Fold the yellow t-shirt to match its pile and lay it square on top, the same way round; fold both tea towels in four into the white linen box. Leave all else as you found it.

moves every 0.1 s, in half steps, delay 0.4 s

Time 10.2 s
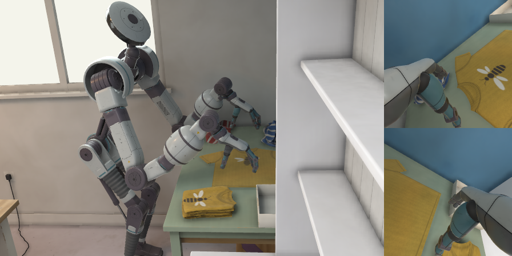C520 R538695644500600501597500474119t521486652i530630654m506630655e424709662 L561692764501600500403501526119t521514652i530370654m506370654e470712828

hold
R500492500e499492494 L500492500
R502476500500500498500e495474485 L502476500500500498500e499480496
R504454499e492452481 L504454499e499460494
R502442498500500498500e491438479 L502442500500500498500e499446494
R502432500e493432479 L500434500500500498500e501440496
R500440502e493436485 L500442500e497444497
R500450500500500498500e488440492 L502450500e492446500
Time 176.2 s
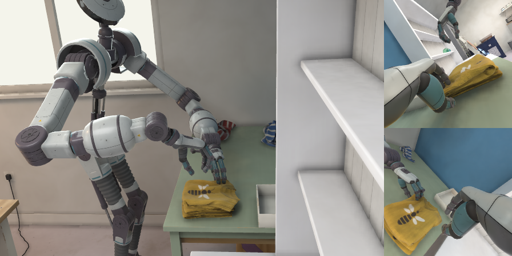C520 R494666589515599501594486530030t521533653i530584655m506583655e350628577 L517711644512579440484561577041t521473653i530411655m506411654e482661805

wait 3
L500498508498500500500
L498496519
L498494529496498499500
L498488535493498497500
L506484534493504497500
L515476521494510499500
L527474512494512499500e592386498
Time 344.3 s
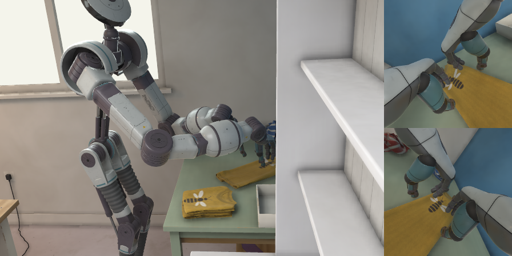C520 R576705675508600505560491579046t521525653i530591655m506591654e457647603 L561705699508600505402509483046t521475653i530409655m506409655e458687777

R500514502497500503500 L500514500
hold
R500500500 L500500500
L500500500
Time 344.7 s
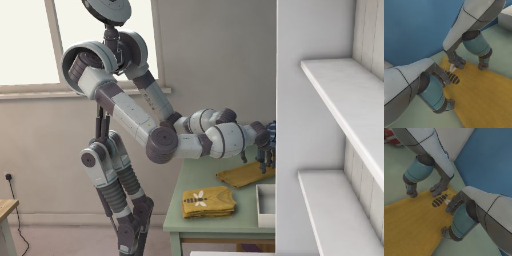C520 R576714675501600501562499578046t521525653i530591655m506591654e460648607 L561714700501600500402501482046t521475653i530409655m506409655e458688778

hold
R500504500 L500504500
R500506500 L500506500
R500508500 L500508500
R500506500 L502506500
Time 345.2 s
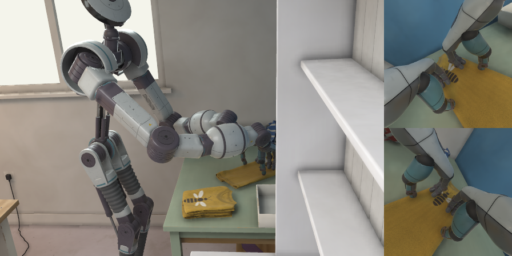C520 R576715675500600500562500579046t521525653i530591655m506591654e461648608 L561715700500600500402500481046t521475653i530409655m506409655e457688778

R500506500 L500506500
R500506500 L500506500
R500506500 L500506500
R500506500 L500506500
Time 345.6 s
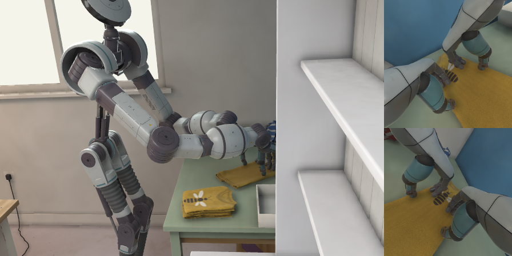C520 R576716675500600500562500579046t521525653i530591655m506591654e461648608 L561716700500600500402500481046t521475653i530409655m506409655e457688778

R500508500 L500508500
R500508500 L500508500
hold
hold
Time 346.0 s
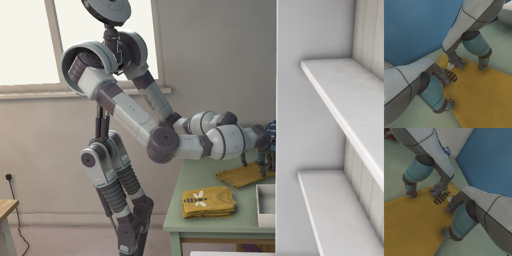C520 R576717675500600500562500579046t521525653i530591655m506591654e461648608 L561718700500600500402500481046t521475653i530409655m506409654e457688778

L500502500t500500501
hold
Rt500502500i500499500m500499500 Lt500498500i500502500m500502500
Rt500505500i500495500m500496500 L500504500t500495500i500505500m500505500
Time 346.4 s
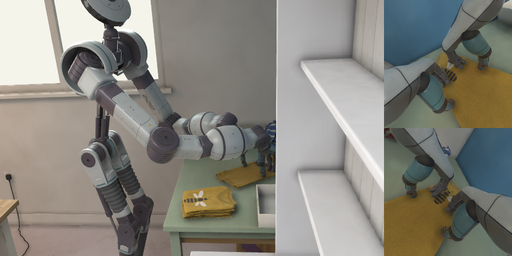C520 R576718675500600500562500579046t521525653i530591654m506591654e461649609 L561718700500600500402500481046t521475653i530409655m506409654e456688778

R500506500 Lt500494500i500505500
Rt500504500i500495500m500496500 Li500505500m500505500
Rt500504500i500495500m500496500 L500506500t500495500i500506500m500505500
R500506498i500495500m500496500 Lt500495500i500506500m500505500
R500508498t500504500i500495500m500496500 Lt500495500i500506500m500505500
Rt500504500i500495500m500496501 L500506500500500502500t500495500i500506500m500505500
